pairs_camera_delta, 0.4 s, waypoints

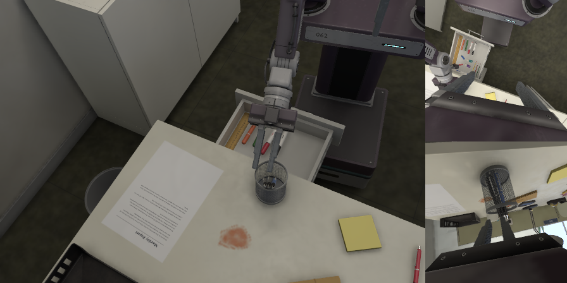R 122 59 927, -22 97 -7, 95 19 -25, 24. L 395 -219 771, 11 52 85, 94 23 -26, 110. Camera 1219, -11 -52 -85

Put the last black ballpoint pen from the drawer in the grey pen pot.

R: position x=+15 y=-84 z=-9 rotation rx=+14.3 ry=+3.0 rz=-3.7 | L: position x=+0 y=-1 z=+0 rotation rx=-0.1 ry=+0.0 rz=+0.0
